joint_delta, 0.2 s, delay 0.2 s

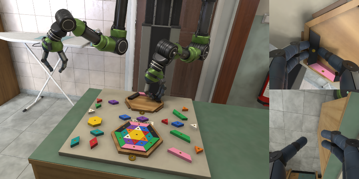R joints 32 1 122 -27 -91 -144, 395 -478 979, 0 0 -100, -23 97 0, 27, tips 0 -23 145, 12 22 147, -12 22 147. L joints -34 -8 114 13 -79 155, 366 11 878, -9 15 -98, 49 -85 -17, 15, tips 0 15 145, 12 -17 146, -12 -17 146. Torso joints 684. Base. Camera 1164 6 1307, -89 -11 -45, -15 99 5

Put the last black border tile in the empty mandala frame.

Rt500501500i500500500m500501500 L501499498500503499507t500504500i500496500m500496500 B500500500
